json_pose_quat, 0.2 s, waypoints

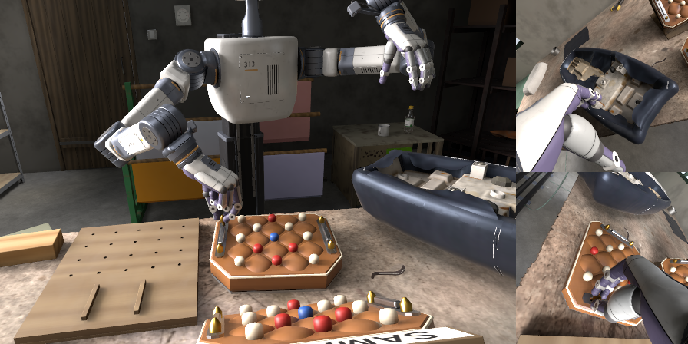R 575 -289 69, 0 0 -100, 53 85 0, 5, tips 15 35 125, 24 54 125, 7 57 126, -10 41 60, -21 40 55. L 541 188 311, 0 0 -100, -100 0 0, 96, tips 15 12 123, 21 -106 124, 4 -106 125, -13 -107 122, -28 -104 102. Base. Camera 1253 -477 436, -86 35 -36, 38 92 -2
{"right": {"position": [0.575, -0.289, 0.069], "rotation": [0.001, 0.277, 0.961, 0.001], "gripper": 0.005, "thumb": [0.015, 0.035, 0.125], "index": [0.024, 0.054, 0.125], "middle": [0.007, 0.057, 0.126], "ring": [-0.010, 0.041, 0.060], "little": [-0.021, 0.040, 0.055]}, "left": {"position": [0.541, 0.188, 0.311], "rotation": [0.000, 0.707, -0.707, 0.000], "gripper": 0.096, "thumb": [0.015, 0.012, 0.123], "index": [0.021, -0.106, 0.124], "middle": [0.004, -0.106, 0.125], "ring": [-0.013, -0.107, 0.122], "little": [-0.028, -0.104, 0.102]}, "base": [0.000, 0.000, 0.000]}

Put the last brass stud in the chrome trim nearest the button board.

{"right": {"position": [0.575, -0.289, 0.062], "gripper": 0.000, "thumb": [0.015, 0.041, 0.124], "index": [0.023, 0.051, 0.125], "middle": [0.006, 0.053, 0.124]}, "left": {"position": [0.541, 0.189, 0.310]}}
